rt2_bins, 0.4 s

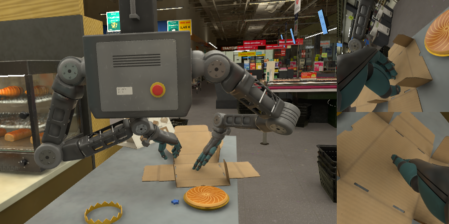R 372 -278 844, 4 -34 -94, -8 94 -34, 30, tips 55 104 74, 26 141 100, 5 157 97, -17 145 97. L 189 -68 956, 44 0 -90, -29 95 -14, 25, tips 15 -27 124, 21 -67 125, 4 -67 125, -13 -67 121. Base. Camera -947 -169 1344, 98 9 -17, 8 -100 -4

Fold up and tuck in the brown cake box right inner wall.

0 128 128 128 128 128 128 186 128 128 128 128 128 128 128 126 130 128 128 128 117 118 115 116 115 134 188 128 128 128 128 128 128 128 128 128 128 128 128 128 128 128
